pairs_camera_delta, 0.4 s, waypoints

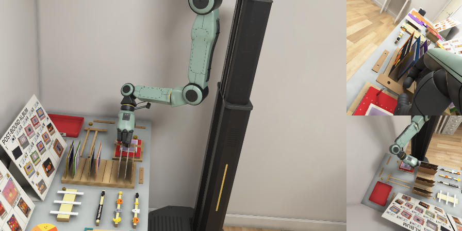R -216 144 1852, -10 93 35, -2 35 -94, 6, tips 23 38 129, 24 72 131, 8 54 76, -14 51 68. Base. Camera 1071, 12 -88 -46

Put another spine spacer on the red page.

position x=+1 y=+8 z=+2 rotation rx=-0.1 ry=+0.0 rz=-0.9 grip=-6 thumb thumb_x=+0 thumb_y=+6 thumb_z=-3 index index_x=+1 index_y=-5 index_z=-2 middle middle_x=+0 middle_y=-1 middle_z=+1 ring ring_x=+0 ring_y=+0 ring_z=+0 | base forward=+0 left=+0 turn_left=+0.0
